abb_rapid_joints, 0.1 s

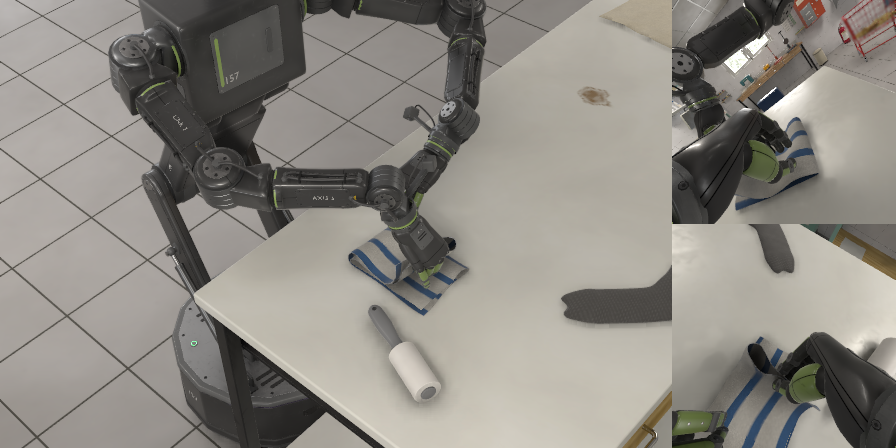R joints 75 6 -76 55 72 -69 43, 588 40 55, -38 20 -90, 92 19 -34, 0, tips 15 36 125, 21 50 125, 2 50 126, -12 47 120, -28 86 110. L joints 68 51 -86 98 126 -37 -64, 463 83 57, 6 -37 -93, -14 92 -37, 15, tips 15 -32 125, 21 -62 126, 4 -62 126, -12 -63 122, -28 -65 109. Torso joints 463. Camera 1570 -860 1421, -59 42 -69, 62 78 -6
T_ROB_R: MoveAbsJ [75.3,6.5,-76.1,55.0,71.6,-69.1,42.6], vmax, fine, tool0;
T_ROB_R: g_MoveTo 0.0;
T_ROB_R: Set_thumb [15.2,35.5,124.9];
T_ROB_R: Set_index [20.9,49.7,125.4];
T_ROB_R: Set_middle [1.6,49.8,125.8];
T_ROB_R: Set_ring [-11.7,47.0,119.7];
T_ROB_R: Set_little [-27.9,85.6,109.7];
T_ROB_L: MoveAbsJ [68.1,50.7,-86.0,97.6,125.7,-36.6,-64.1], vmax, fine, tool0;
T_ROB_L: g_MoveTo 15.3;
T_ROB_L: Set_thumb [15.1,-31.6,124.6];
T_ROB_L: Set_index [20.8,-61.8,125.6];
T_ROB_L: Set_middle [4.2,-61.9,125.6];
T_ROB_L: Set_ring [-12.3,-62.7,122.0];
T_ROB_L: Set_little [-27.8,-64.7,109.3];
Set_torso [463.0];

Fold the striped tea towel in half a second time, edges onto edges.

T_ROB_R: MoveAbsJ [75.3,6.4,-76.2,55.0,71.6,-69.1,42.5], vmax, fine, tool0;
T_ROB_R: Set_thumb [19.9,74.3,105.4];
T_ROB_R: Set_index [18.6,27.3,114.9];
T_ROB_R: Set_middle [4.8,38.8,119.6];
T_ROB_R: Set_ring [-11.8,47.0,119.1];
T_ROB_R: Set_little [-27.8,86.2,110.0];
T_ROB_L: MoveAbsJ [67.2,49.4,-87.3,97.0,125.8,-34.6,-65.3], vmax, fine, tool0;
T_ROB_L: g_MoveTo 15.2;
T_ROB_L: Set_index [20.8,-61.7,125.6];
T_ROB_L: Set_ring [-12.3,-62.6,122.0];
T_ROB_L: Set_little [-27.7,-64.7,109.3];
